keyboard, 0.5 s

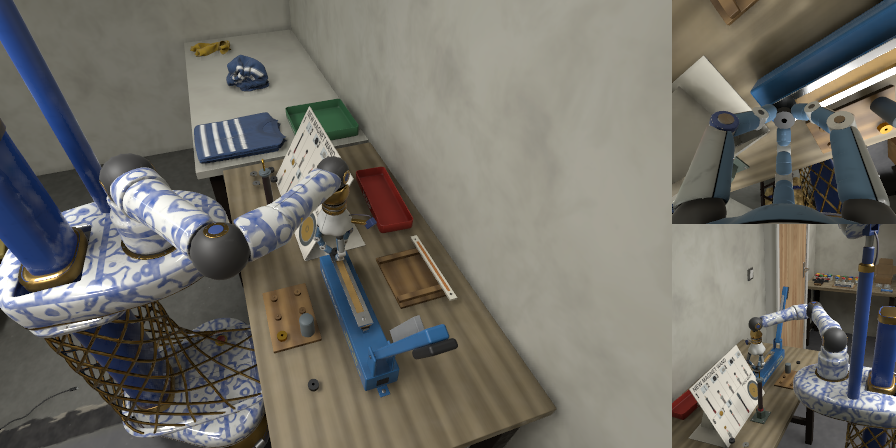R -18 775 709, 1 100 -1, -68 0 -73, 20, tips 0 -18 146, 16 9 146, -16 9 145. Base. Camera 1642, -2 69 72, 100 2 0

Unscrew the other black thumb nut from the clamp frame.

> r2 e32 z7 thumb 0 -7 2 index 7 3 2 middle -7 4 2
